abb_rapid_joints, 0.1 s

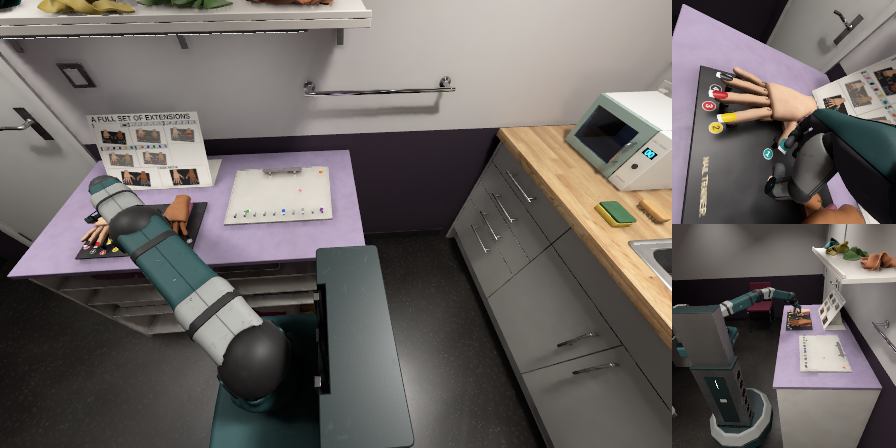R joints 44 75 37 38 1, 621 -522 55, -9 9 -99, 71 -70 -13, 16, tips 17 25 106, 17 69 108, 6 43 74. Torso joints 656. Base. Head -94 52. Camera -65 97 781, -4 -62 -78, -100 7 0
MoveAbsJ [44.1,74.5,37.5,38.2,0.5], vmax, fine, tool0;
g_MoveTo 16.3;
Set_thumb [17.0,24.9,106.4];
Set_index [17.1,68.9,107.9];
Set_middle [6.4,43.4,74.1];
Set_torso [656.0];
Set_base [0.0,0.0,0.0];
Set_head [-93.8,51.6];

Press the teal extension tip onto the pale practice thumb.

MoveAbsJ [44.1,76.2,36.1,38.4,0.3], vmax, fine, tool0;
g_MoveTo 16.2;
Set_thumb [16.3,24.9,106.7];
Set_index [16.8,68.5,107.8];
Set_middle [6.4,43.4,73.4];
